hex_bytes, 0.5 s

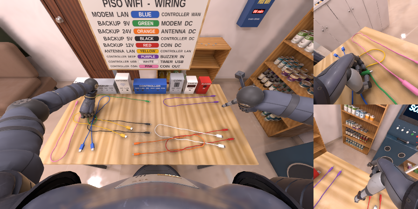R 421 460 328, -3 94 34, 100 0 10, 72, tips 15 -12 123, 15 106 124, 6 43 74, -10 40 66, -21 39 60. L -464 625 371, -18 98 3, 23 1 97, 9, tips 18 -29 107, 18 -64 107, 6 -43 74, -10 -40 66, -21 -39 59. Base. Head 0 54. Camera 623, 0 81 58, 100 0 0

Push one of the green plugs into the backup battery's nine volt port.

8008008008008008004108008008008008008008008008008008008008008008007C88037E7800800800F1E80081E7F680D81A7DA800800800800800800800800800800800800800800
